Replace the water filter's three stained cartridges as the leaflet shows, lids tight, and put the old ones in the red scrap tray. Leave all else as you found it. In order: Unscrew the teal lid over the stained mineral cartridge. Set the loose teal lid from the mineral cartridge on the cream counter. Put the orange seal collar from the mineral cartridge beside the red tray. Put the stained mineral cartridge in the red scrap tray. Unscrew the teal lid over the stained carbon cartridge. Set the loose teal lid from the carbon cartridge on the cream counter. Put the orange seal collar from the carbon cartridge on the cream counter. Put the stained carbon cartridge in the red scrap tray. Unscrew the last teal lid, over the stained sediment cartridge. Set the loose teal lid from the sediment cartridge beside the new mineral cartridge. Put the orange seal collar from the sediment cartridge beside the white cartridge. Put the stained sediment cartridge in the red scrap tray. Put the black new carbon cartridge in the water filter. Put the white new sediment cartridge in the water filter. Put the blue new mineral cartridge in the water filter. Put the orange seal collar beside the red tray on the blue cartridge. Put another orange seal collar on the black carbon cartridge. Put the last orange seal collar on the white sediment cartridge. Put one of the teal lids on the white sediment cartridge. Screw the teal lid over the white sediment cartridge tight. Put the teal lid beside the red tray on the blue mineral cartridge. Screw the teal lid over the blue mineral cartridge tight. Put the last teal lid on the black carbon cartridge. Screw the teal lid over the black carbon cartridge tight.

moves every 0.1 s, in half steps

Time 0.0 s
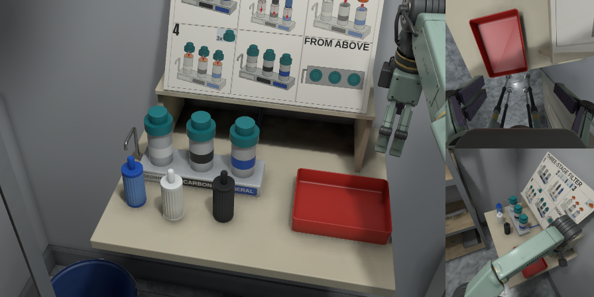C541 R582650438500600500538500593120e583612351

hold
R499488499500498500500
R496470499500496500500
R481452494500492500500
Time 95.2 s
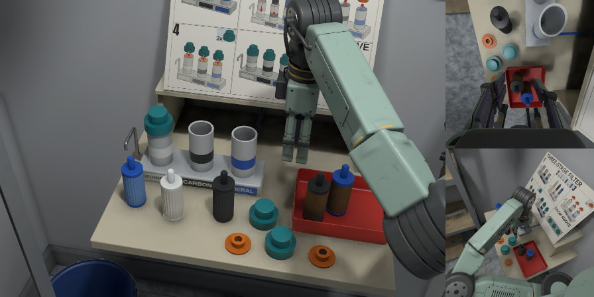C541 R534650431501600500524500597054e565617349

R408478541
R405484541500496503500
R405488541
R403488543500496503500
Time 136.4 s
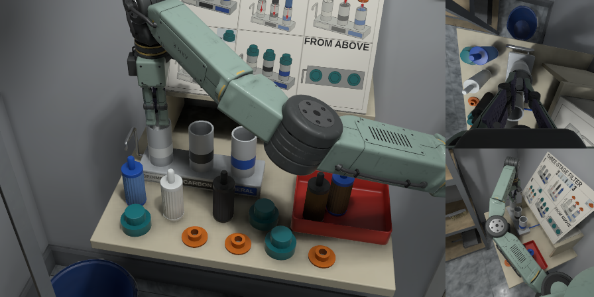C541 R469657459500600500501500600012e532621399

R500500500500500500497
R500500500500500500497
R500500500500500500497
R500500500500500500497
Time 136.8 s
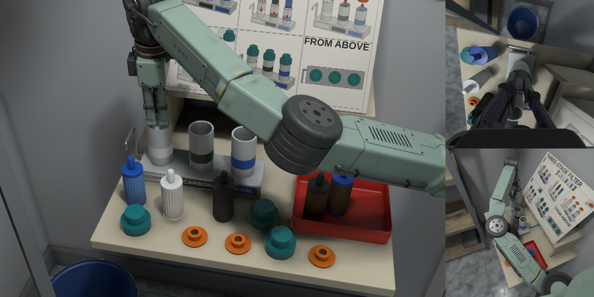C541 R469657459500600500501500600012e532621399

R500500500500500500497
R500500500500500500497
R500496500500500500497
R500488500500500500497
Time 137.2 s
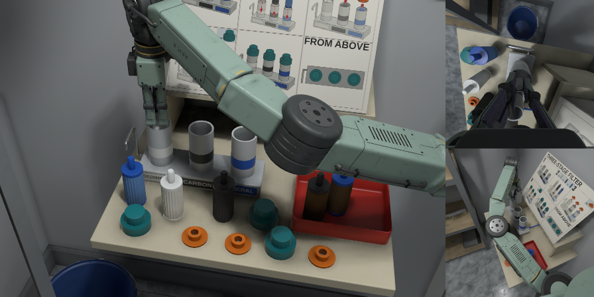C541 R469657459500600500501500600012e532621399

R500476500500500500506
R500466500
R500454500
R500438500
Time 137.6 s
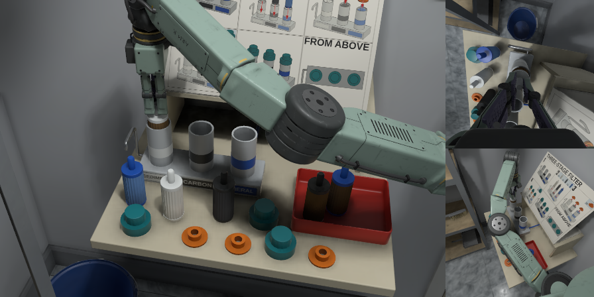C541 R469648459500600501501499600012e532618402

R501426499
R500420500499504501500
R503418500499506501500
R510414498499508499500e524452551
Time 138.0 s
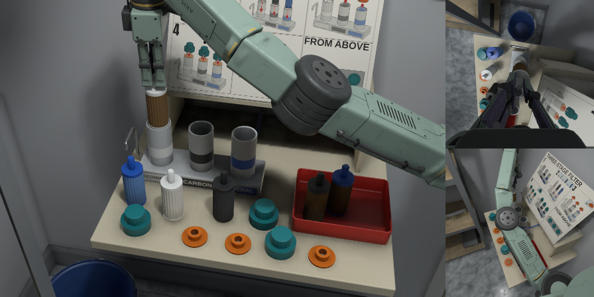C541 R469631459500600500504500600012e535611410

R531430492500508500500e530448508
R563458486499508501500e530458441
R589484478500508500500e531472399
R605496472501510499500e533484390
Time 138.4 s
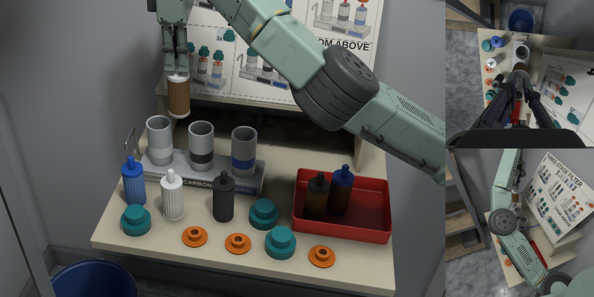C541 R480624457499600500509500600012e541602402

R613498472500510497500e536490399
R613500472500510497500
R616500472500512497500
R616500472500512497500
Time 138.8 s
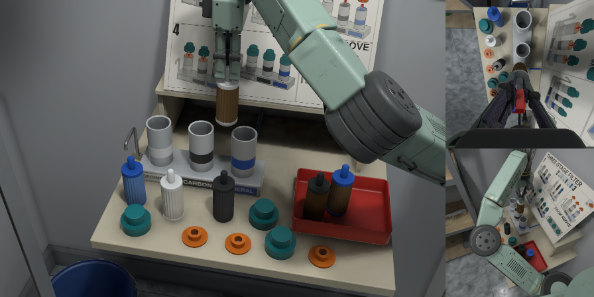C541 R507624450498600500519501598012e550600382

R615500473501512496500
R612502473501512496500
R613510472500512497500
R612520473500510497500
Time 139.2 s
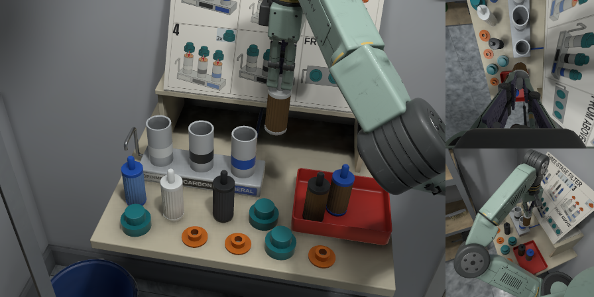C541 R531625445499600500527500596012e558601368

R603538477500510497500
R591558479500510497500
R574582483500510497500
R550596488500508497500
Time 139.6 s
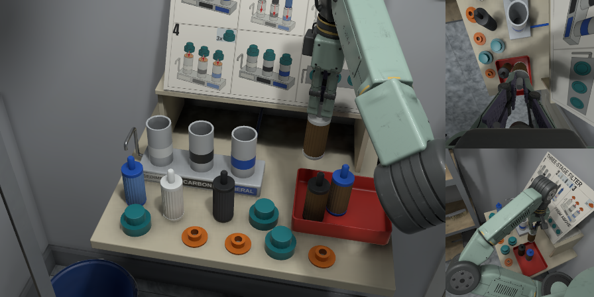C541 R548639441499600500534500594012e562607358

R529596491500508497500e497546470
R514580496501506499500e497538479
R504552498500504500500e495526488
R501522501500502500500e497512495
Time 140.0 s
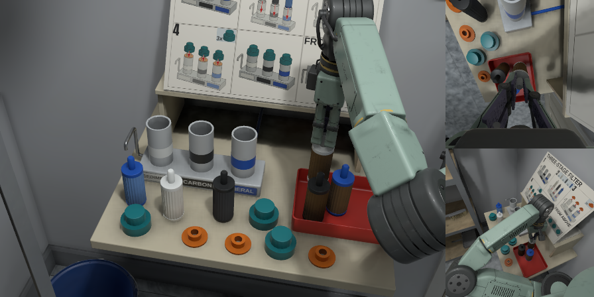C541 R551653440500600500537500593012e561615353

R500504500
hold
R500498500
hold
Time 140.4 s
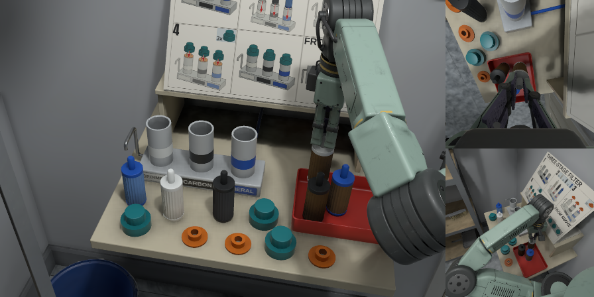C541 R551654440500600500537500593012e561616353

hold
hold
R500508500
R500518500
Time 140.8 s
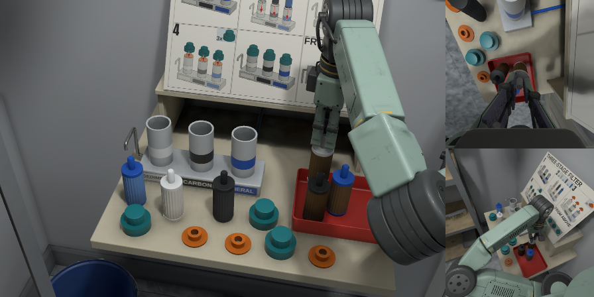C541 R551655440500600500537500593012e561616353

R500524500
R500526500
R500530500
R500534500
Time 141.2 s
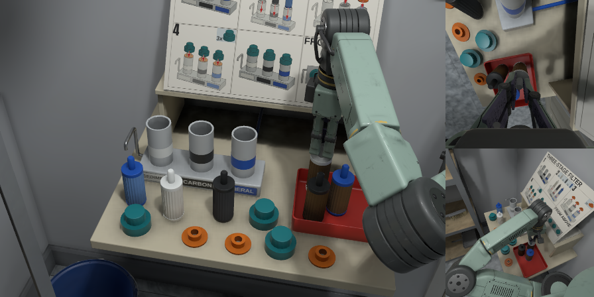C541 R551661440500600500537500593012e560619352

R500528500
R500518500
R500510500
R500508500500500500517e504498496
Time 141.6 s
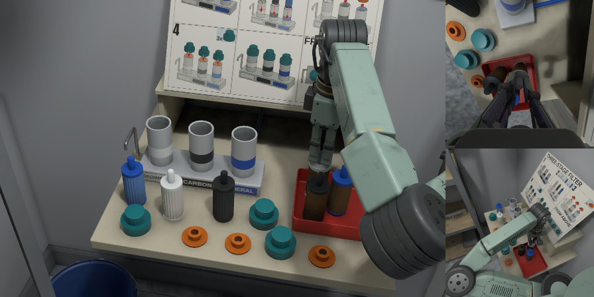C541 R551665440500600500537500593012e559621352

hold
hold
hold
hold
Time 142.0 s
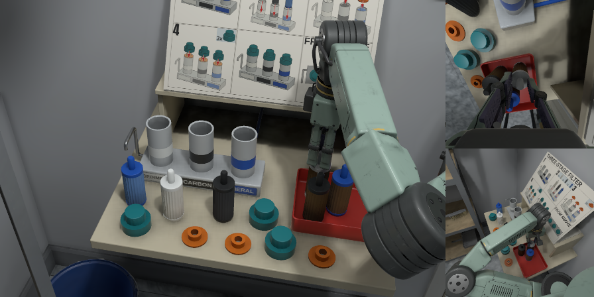C541 R551665440500600500537500593029e560620352

hold
hold
hold
R500482500
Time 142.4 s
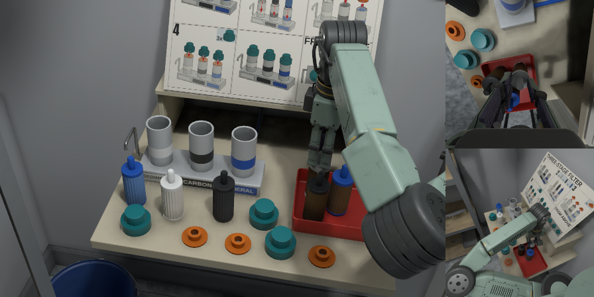C541 R551665440500600500537500593029e560620352

R499462499
R490448496500498500500
R475444492500496500500
R447464485500496500500
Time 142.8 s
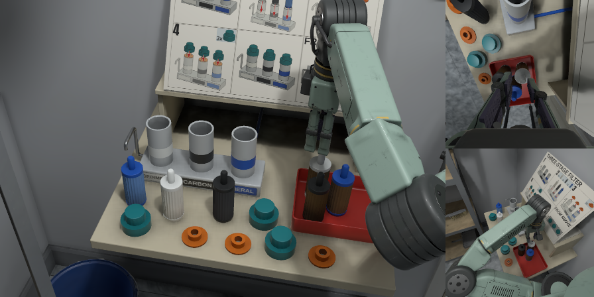C541 R547654439500600500536500593029e561617352

R421484478500494500500e497504500
R406498473500492500500e494510500
R403500473499494501500e489512504
R399502472499494501500e483514507
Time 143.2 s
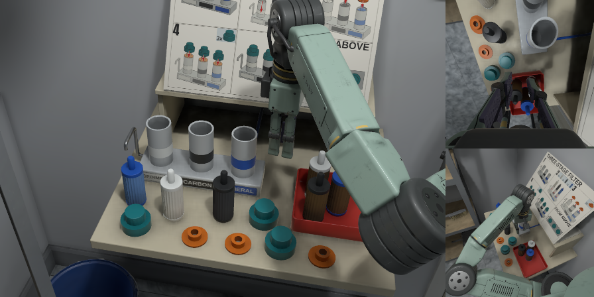C541 R528653433501600500531500595029e559620353

R399502472499492501500e484508510
R400504471500492503500
R405508472500494503500
R426514478499496501500
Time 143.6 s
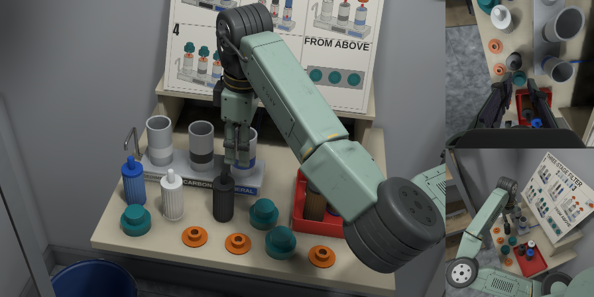C541 R510654428501600501527499596029e555622355

R448520486499496501500
R474514493
hold
hold
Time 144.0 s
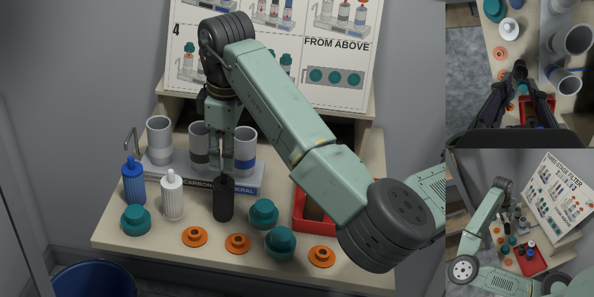C541 R503656426501600500525500597029e553624357

hold
hold
R500502500
R499508501
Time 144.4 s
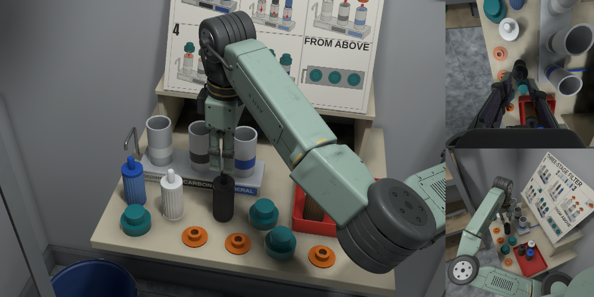C541 R503656426500600500525500597029e553624356

R499528501
R500544500e508502491
R500542500e514492491
R500526500e511488494
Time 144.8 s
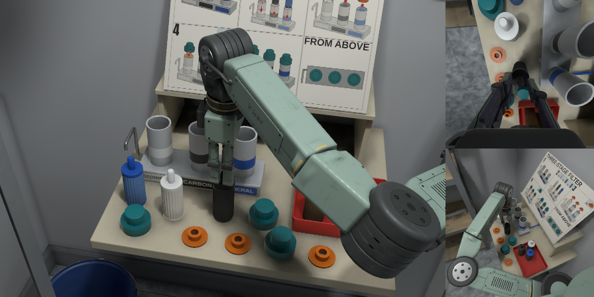C541 R503664426500600500525500597029e554624355

R500514500e505496497
R500510500
hold
hold
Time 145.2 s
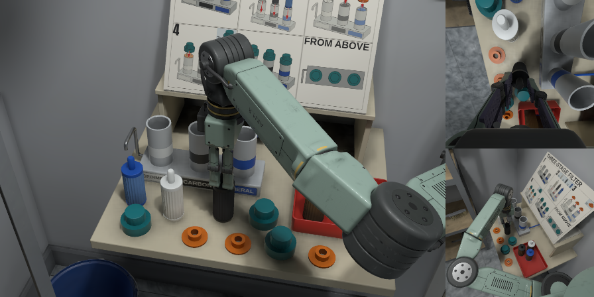C541 R503666426500600500525500597029e555624355

R500500500500500500480
hold
hold
hold
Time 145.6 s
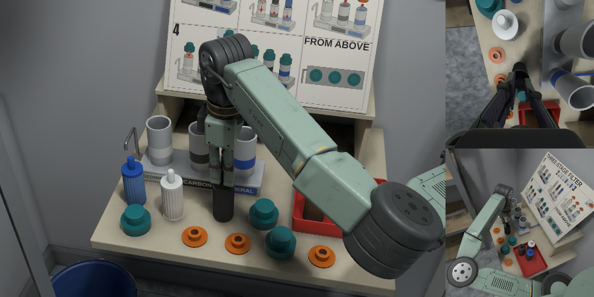C541 R503666426500600500525500597012e555624355

hold
hold
hold
hold
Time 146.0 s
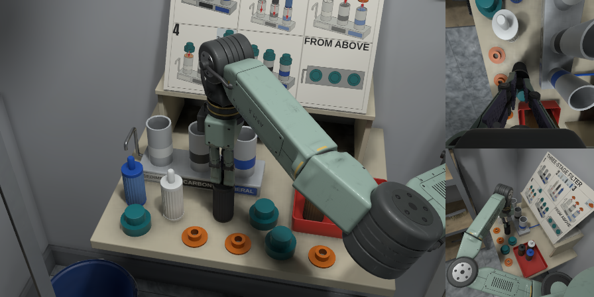C541 R503666426500600500525500597012e555624355

R500492500
R500484500
R500474500
R500466500
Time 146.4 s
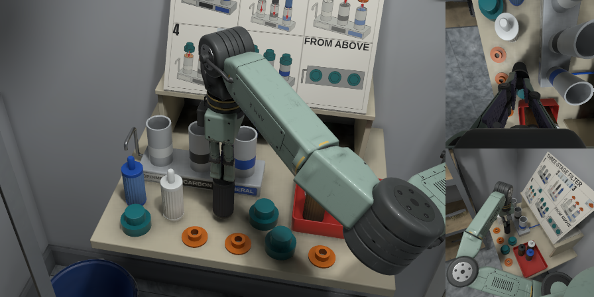C541 R503662426500600500525500597012e555622355

R500454500
R500440503
R496420510
R493408520
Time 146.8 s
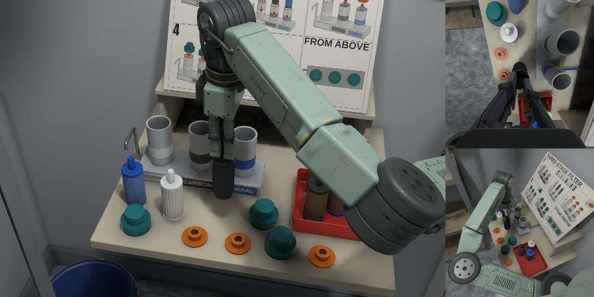C541 R502648427500600500525500597012e555617359

R485406538
R478414552e477450568
R472426571e472452582
R468442581
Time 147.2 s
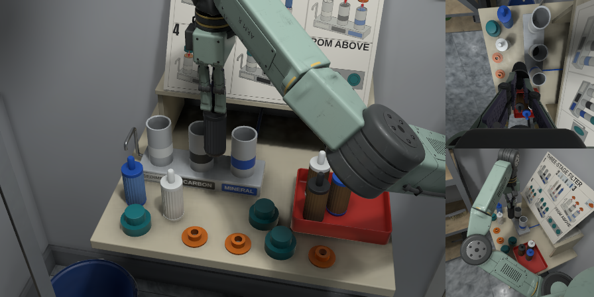C541 R497630440501600500525500597012e550606373

R466462587
R465482581
R474508560
R485526535
